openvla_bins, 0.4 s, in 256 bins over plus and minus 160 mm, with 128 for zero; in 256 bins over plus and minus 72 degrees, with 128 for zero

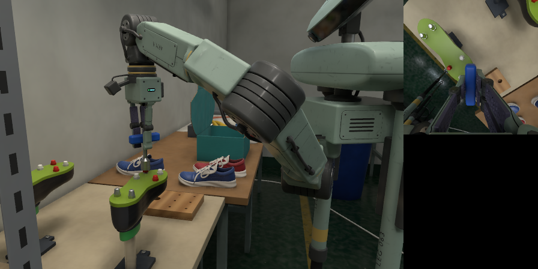R -135 14 735, 0 98 21, -60 -17 78, 16. Camera 420, 0 -98 -21

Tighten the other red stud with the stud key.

128 132 129 128 95 121 1
